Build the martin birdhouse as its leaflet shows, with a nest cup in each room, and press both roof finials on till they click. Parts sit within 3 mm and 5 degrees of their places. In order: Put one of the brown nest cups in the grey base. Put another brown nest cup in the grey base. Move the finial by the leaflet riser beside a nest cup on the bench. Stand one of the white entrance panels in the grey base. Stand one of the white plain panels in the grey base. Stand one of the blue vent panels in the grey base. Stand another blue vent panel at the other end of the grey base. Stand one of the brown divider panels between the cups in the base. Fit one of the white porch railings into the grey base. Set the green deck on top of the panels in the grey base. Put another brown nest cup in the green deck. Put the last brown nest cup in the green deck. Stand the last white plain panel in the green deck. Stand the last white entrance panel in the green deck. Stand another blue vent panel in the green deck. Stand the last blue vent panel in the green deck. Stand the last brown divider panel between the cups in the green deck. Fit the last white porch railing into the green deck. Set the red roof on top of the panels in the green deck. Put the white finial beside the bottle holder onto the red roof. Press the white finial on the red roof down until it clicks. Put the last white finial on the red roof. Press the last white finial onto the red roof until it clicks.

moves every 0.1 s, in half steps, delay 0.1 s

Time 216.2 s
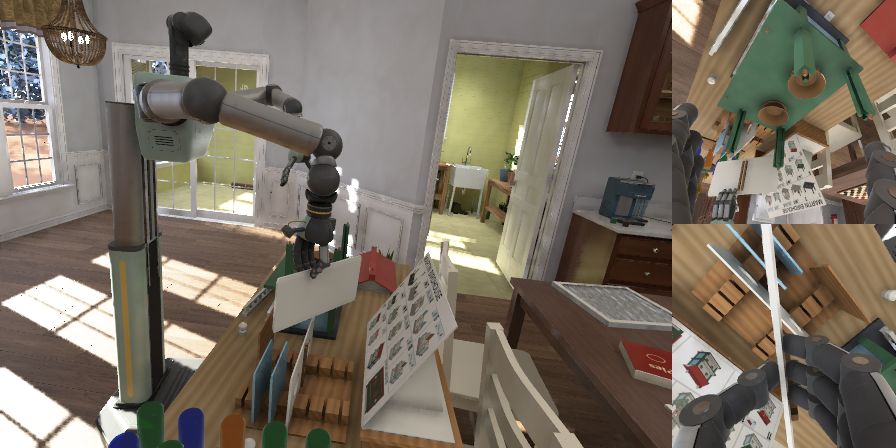C515 R492587467495600507429492570000t500490644i523507646m500507647r477508646e425493466 L471558619518589459590502543126t500576645i523426647m500426647r477426647e421474710

R498494501
R514478516500496500500t500523488i500484492
R535460538500492500500e540476539
R554450565500486500500e556468560
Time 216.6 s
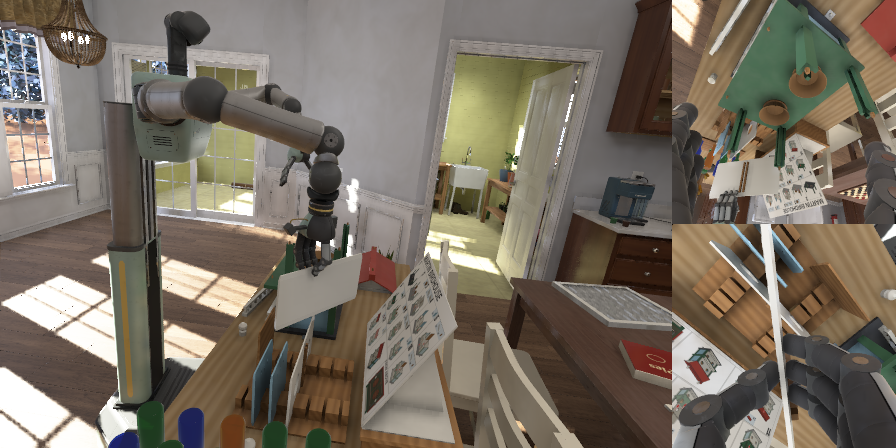C515 R495584469495600507427492568000t500489644i523507646m500507647r477508646e429490469 L470558618518590459590501543126t500576645i523426647m500426647r477426647e421474710

R563444585500482500500e565464578
R561446597498480501500e565466589
R555446599498478501500
R546450602500476500500
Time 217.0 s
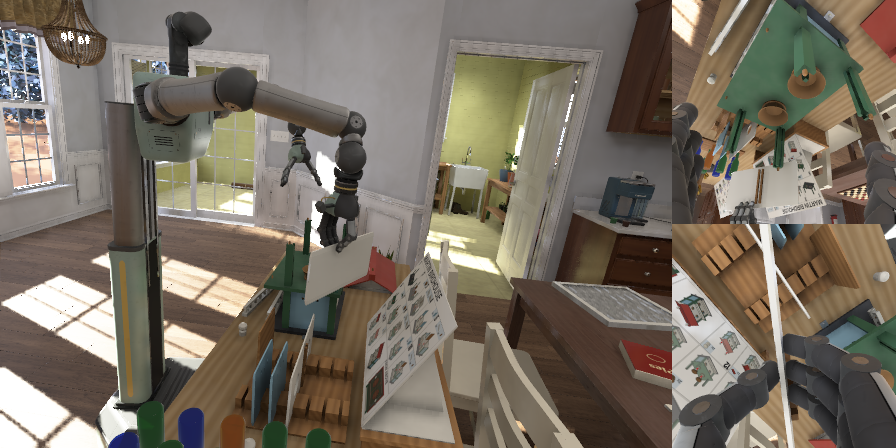C515 R509572489493600505418491557000t500489644i523507646m500507647r477508646e442483487 L471558619518589459590502543126t500576645i523426647m500426647r477426647e421474710

R540452609502474499500e548478602
R532456610500474500500e539476601
R525454614500474500500e533480603
R516458618500474500500e525480597
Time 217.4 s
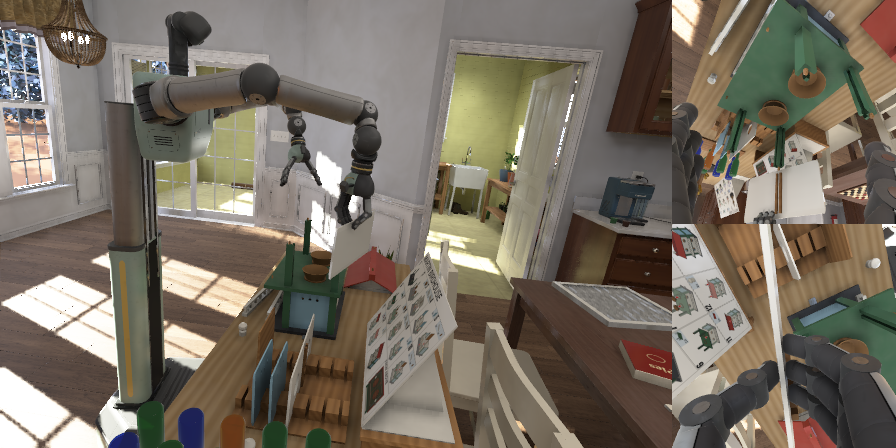C515 R518563512492600504409491540000t500489644i523507646m500507647r477508646e450477506 L470558619518589459590502543126t500576645i523426647m500426647r477426647e421474710

R507460619503474501500e517480594
R497462620503474501500e512480590
R488466619502476499500e506478581
R478470619500478500500e499474573
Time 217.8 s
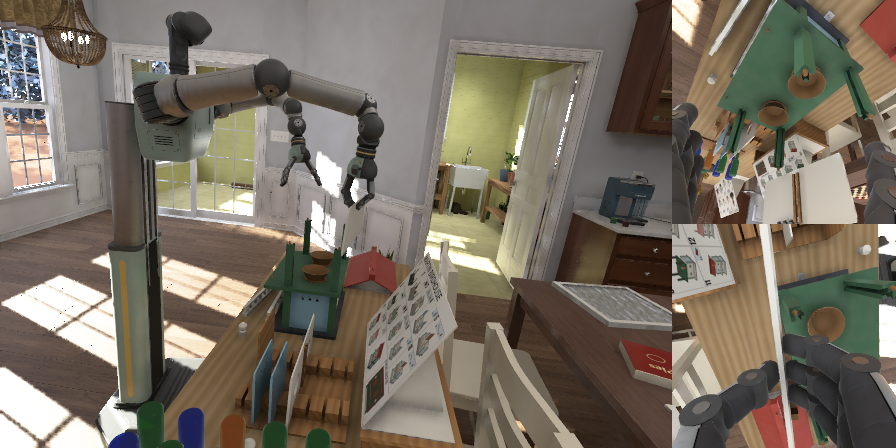C515 R519555539491600503403490521000t500489644i523506646m500507647r477508646e452471523 L470558619518589459590502543126t500576645i523426647m500426647r477426647e421474710

R470476611501482502500
R471490589503486501500
R474506563503492501500
R483522530502496499500
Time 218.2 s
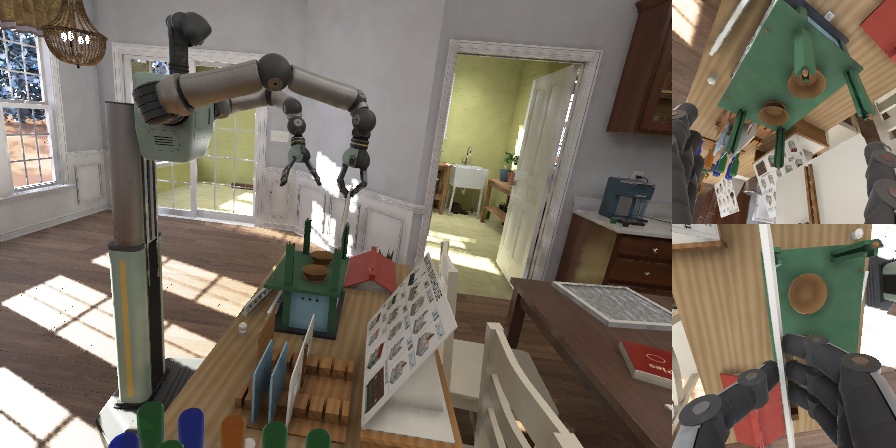C515 R514553559489599501401489511000t500489644i523506646m500507647r477508646e451468532 L470558620518589459590502543126t500576645i523426647m500426647r477426647e420474710

R491530505
R494520496
hold
hold
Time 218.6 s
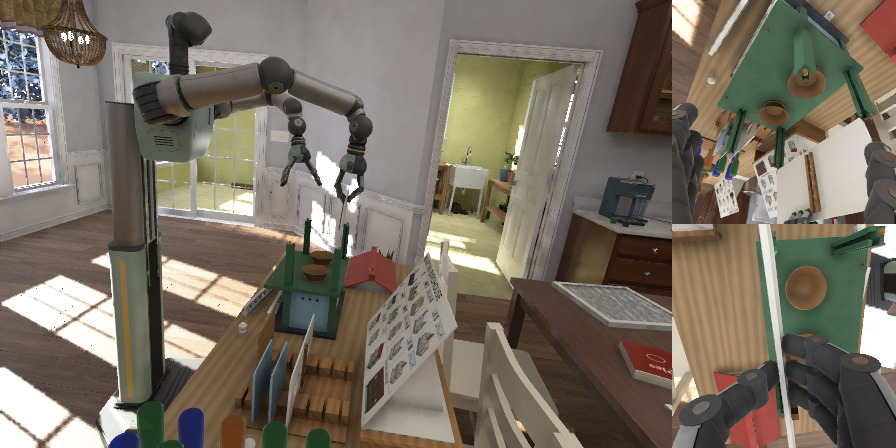C515 R513557560490599502401490510000t500489644i523506646m500507647r477508646e452470530 L471558619518589459590502543126t500576645i523426647m500426647r477426647e421474710

R496498500
hold
R494502496501502497500
R493506494500504494500
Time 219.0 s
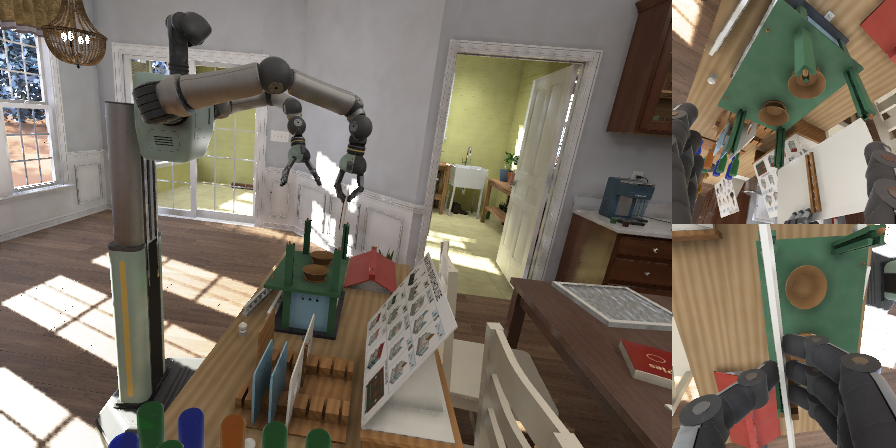C515 R513558560490600502401490511000t500489644i523506646m500507647r477508646e452470529 L470558619518589459590502543126t500576645i523426647m500426647r477426647e420474710

R492506495501504491500i500483491r500486493
R492504496502504493500
R493506498502502495500
R494508500500502496500
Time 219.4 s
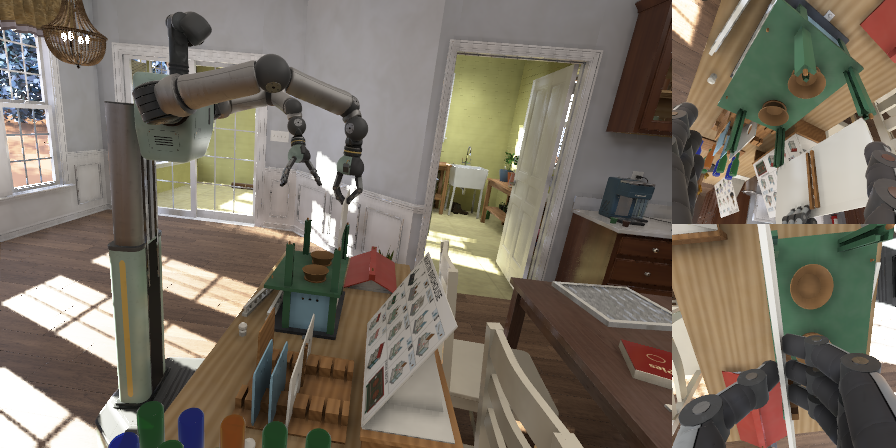C515 R512559559496600502401495513000t500489644i523506646m500507647r477508646e451470523 L470558619518589459590502543126t500576645i523426647m500426647r477426647e420474710

R496508500
R497510499
R497510499
R496506500
